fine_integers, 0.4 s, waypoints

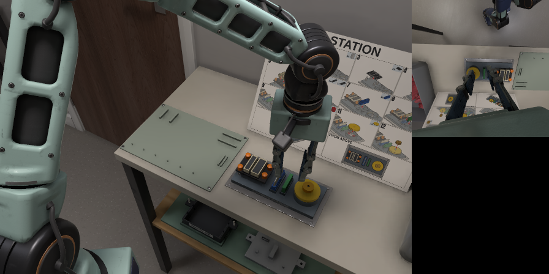R 254 -410 153, 0 0 -100, 31 95 0, 34. Base. Camera -205 -255 775, 67 1 -74, -5 -100 -6
25367,-40977,15348,4890,30995,-31,3419,0,0,0

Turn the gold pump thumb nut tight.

done
